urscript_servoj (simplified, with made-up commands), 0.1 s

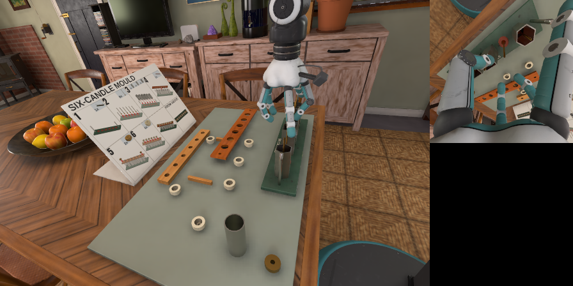R joints -1 20 132 0 28 -9, 443 9 175, -1 0 -100, 98 18 -1, 53, tips 0 -34 146, 111 -36 131, 20 28 147, -20 28 146, -111 -36 131. Torso joints 756. Base. Camera 275 525 455, 52 -64 -56, -82 -56 -12
servoj([-0.0247, 0.3545, 2.2991, -0.0072, 0.4937, -0.1540])
rq_move(169)
set_thumb([0.000, -0.034, 0.146])
set_index([0.111, -0.036, 0.131])
set_middle([0.020, 0.028, 0.147])
set_ring([-0.020, 0.028, 0.146])
set_little([-0.111, -0.036, 0.131])
set_torso([0.756])
set_base([0.000, 0.000, 0.0000])

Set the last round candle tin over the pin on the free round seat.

servoj([-0.1621, 0.3483, 2.2981, 0.0096, 0.4994, -0.0318])
set_index([0.114, -0.036, 0.128])
set_middle([0.020, 0.027, 0.147])
set_little([-0.113, -0.037, 0.128])
set_base([0.000, 0.000, 0.0001])
